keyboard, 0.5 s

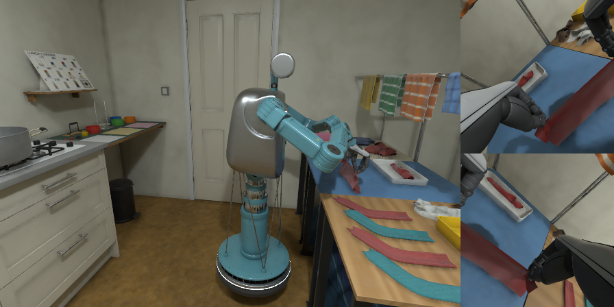R 626 432 1153, 0 100 0, 97 0 -24, 0, tips 14 39 126, 20 51 126, 5 49 126. L 659 432 1341, 0 100 0, -99 0 15, 0, tips 12 -40 125, 19 -47 124, 4 -49 125. Base. Camera 1322, 0 29 96, 100 0 0

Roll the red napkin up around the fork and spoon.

R> d31 f12 s5 L> d30 f13 s6
